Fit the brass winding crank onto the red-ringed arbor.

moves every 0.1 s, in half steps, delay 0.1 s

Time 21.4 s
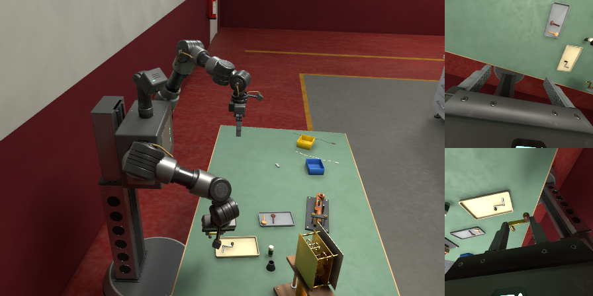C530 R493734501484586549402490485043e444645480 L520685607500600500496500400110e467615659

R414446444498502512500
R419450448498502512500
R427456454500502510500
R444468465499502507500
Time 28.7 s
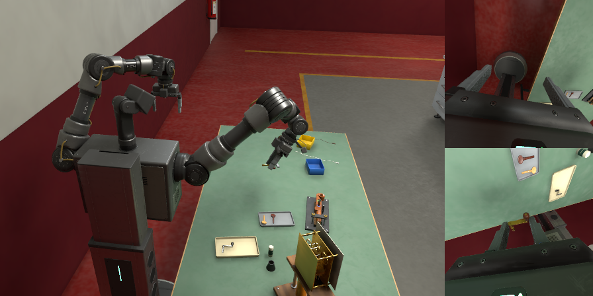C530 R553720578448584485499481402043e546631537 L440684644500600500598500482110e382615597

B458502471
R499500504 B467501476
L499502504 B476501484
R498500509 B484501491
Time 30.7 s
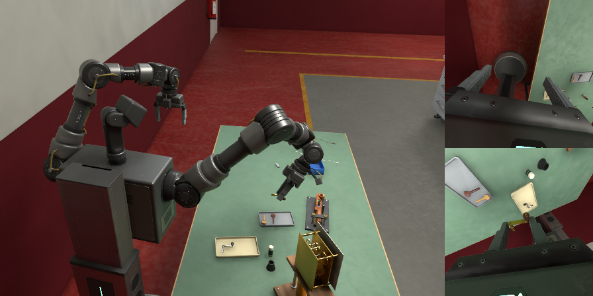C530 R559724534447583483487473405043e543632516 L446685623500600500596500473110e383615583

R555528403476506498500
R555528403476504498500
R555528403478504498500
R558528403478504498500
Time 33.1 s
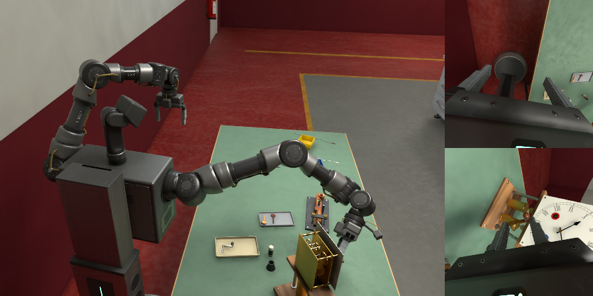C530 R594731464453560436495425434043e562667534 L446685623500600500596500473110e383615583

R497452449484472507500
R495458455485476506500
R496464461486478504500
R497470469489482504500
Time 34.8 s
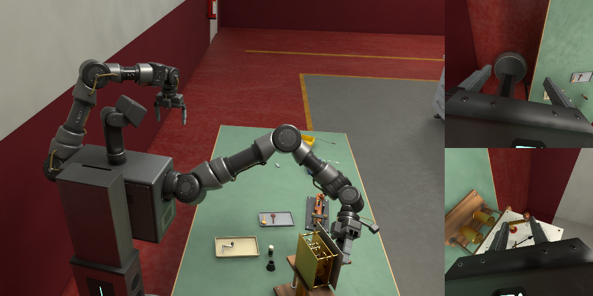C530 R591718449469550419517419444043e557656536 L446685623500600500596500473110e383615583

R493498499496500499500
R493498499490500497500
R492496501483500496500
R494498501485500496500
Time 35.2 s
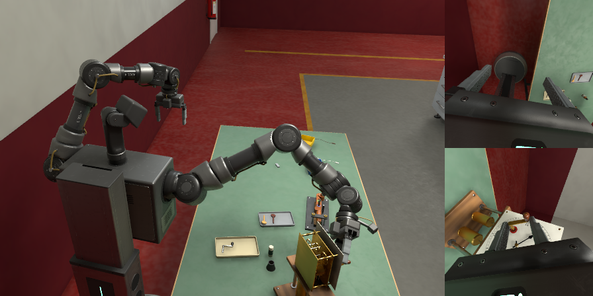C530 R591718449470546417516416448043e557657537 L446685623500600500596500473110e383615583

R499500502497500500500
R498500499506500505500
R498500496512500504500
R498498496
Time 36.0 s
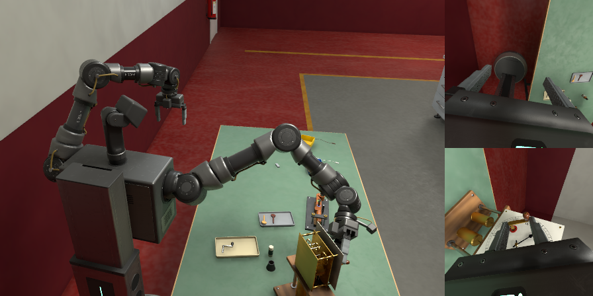C530 R590718449470545416515415449042e557657538 L446685623500600500596500473110e383615583

R496498499500500503500
R497498497505500504500
hold
R498498499
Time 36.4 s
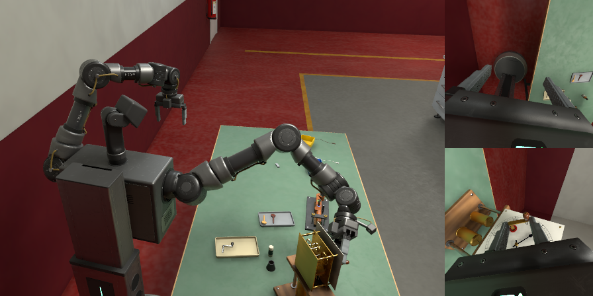C530 R590718449470546417516416447042e557657537 L446685623500600500596500473110e383615583

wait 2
R497498500499498502500
R496500499
R494500498502500501500
R494498495
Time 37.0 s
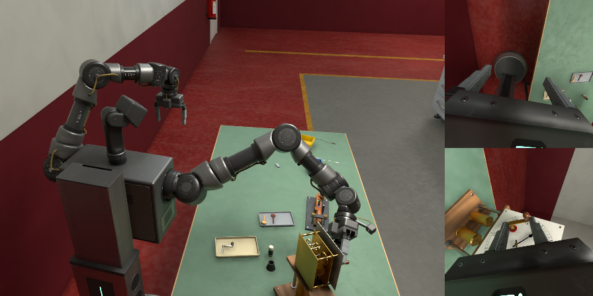C530 R590718449470546416516416448042e557657537 L446685623500600500596500473110e383615583

R493498497503502500500
R491496495498502499500
R491496498496500499500
R493498499494500501500
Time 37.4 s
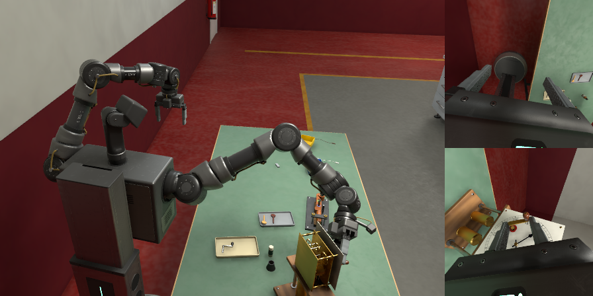C530 R589718449470547417515417447042e556655536 L446685623500600500596500473110e383615583

R494498501497498503500
R496500499502498504500
R495500496505500504500
R495500496506502502500
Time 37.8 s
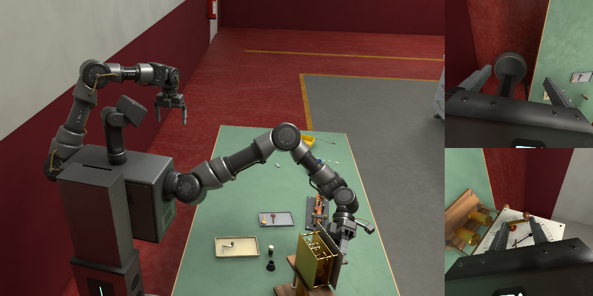C530 R589718449470546416516416448042e556655537 L446685623500600500596500473110e383615583

R494498495503502500500
R494496498497502497500
R493496499493500499500
R494496501492500501500
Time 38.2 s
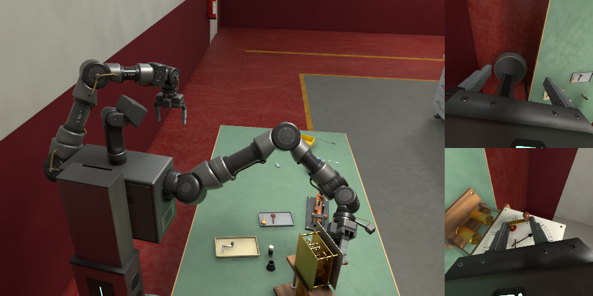C530 R589718449470547417515416447042e556655537 L446685623500600500596500473110e383615583

R493498499496500502500
R494498498503500503500
hold
hold
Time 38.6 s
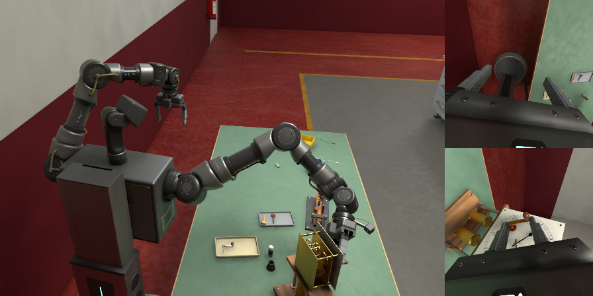C530 R589718449471547416516416448042e556655537 L446685623500600500596500473110e383615583

hold
hold
R497498497
R498498499
hold
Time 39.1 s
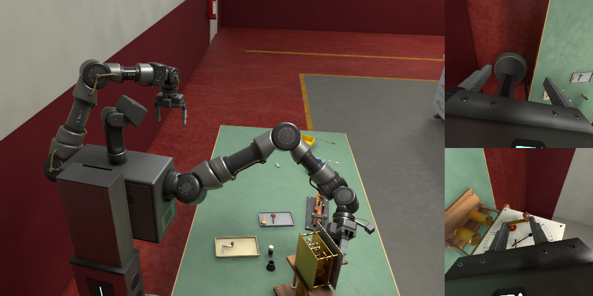C530 R589718449470547417516416447042e556655537 L446685623500600500596500473110e383615583

R500498500
hold
hold
R500498500500500500517
hold
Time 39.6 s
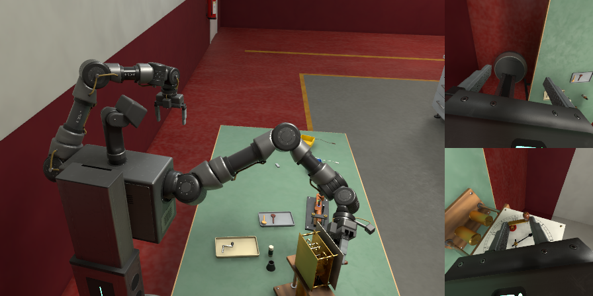C530 R589718449470547417516416447042e556656537 L446685623500600500596500473110e383615583

hold
hold
R503498505
R510494513
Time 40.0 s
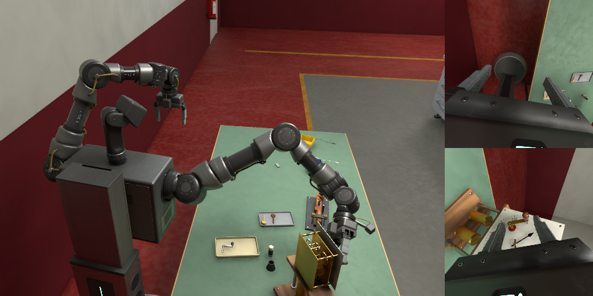C530 R589717449470547417516416448059e556656537 L446685623500600500596500473110e383615583

R522490523500500500515
R531486532
R538484536
R542484537
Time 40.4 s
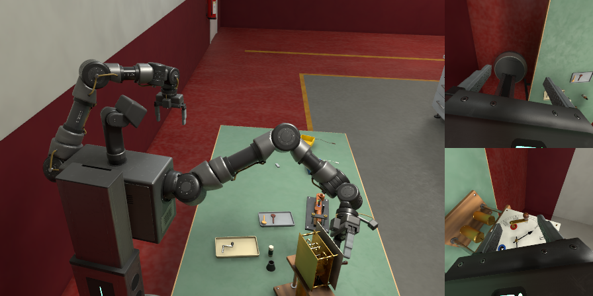C530 R593716453470547417516416447074e557658539 L446685623500600500596500473110e383615583

R537488530
R529492521
R517496511
R506498505
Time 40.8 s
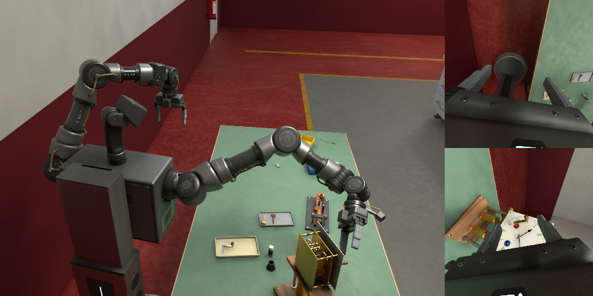C530 R601713459470547417516416448074e558664543 L446685623500600500596500473110e383615583

hold
hold
hold
hold
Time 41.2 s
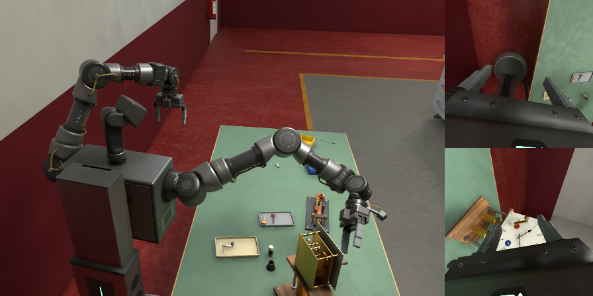C530 R601713460470547417516416447074e558664543 L446685623500600500596500473110e383615583

hold
hold
hold
hold
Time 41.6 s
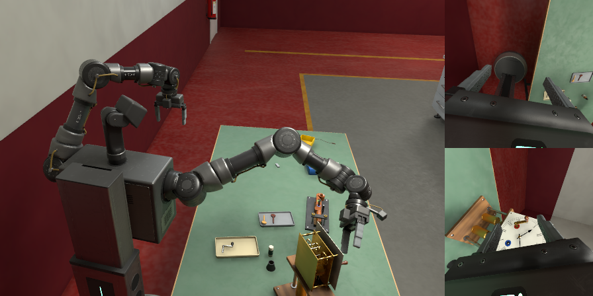C530 R601713460470547417516416447074e558664543 L446685623500600500596500473110e383615583

hold
hold
hold
hold
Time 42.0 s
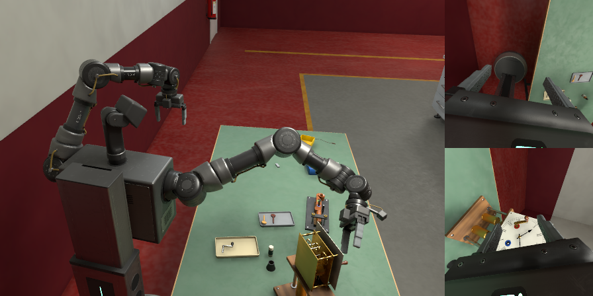C530 R601713460470547417516416447074e558664543 L446685623500600500596500473110e383615583

done
